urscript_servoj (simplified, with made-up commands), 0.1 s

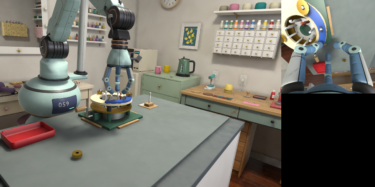R joints 5 28 90 0 56 37, 535 -49 161, 1 -1 -100, 74 -68 1, 34, tips 0 -25 147, 22 12 146, -21 13 147. Torso joints 310. Base. Camera 1036 -553 334, -59 76 -25, 78 63 7
servoj([0.0895, 0.4917, 1.5689, 0.0041, 0.9823, 0.6529])
rq_move(194)
set_thumb([0.000, -0.025, 0.147])
set_index([0.022, 0.012, 0.146])
set_middle([-0.021, 0.013, 0.147])
set_torso([0.310])
set_base([0.000, 0.000, 0.0000])

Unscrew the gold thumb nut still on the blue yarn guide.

servoj([-0.0030, 0.4393, 1.6336, 0.0000, 0.9738, 0.7475])
rq_move(193)
set_thumb([0.000, -0.026, 0.147])
set_middle([-0.022, 0.013, 0.147])
set_base([0.000, 0.000, 0.0001])
